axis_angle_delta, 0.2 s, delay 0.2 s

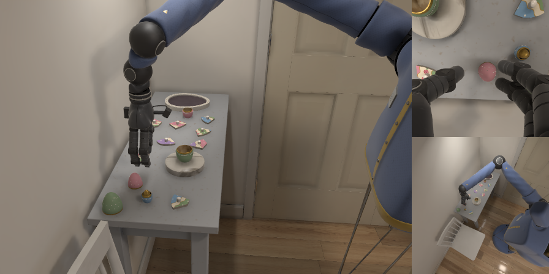R 818 36 103, 0 1 -100, -15 99 1, 50, tips 0 -37 177, 15 35 178, -15 35 178. Base. Camera 422 901 701, 20 -84 -50, -97 -24 1

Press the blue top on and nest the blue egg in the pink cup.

position: 3.8 -9.5 0.1; rotation: -0.93 0.33 -0.17 0.3; thumb: 0.0 0.0 0.0; index: 0.0 0.0 0.0; middle: 0.0 0.0 0.0
base: 0.0 0.0 0.0
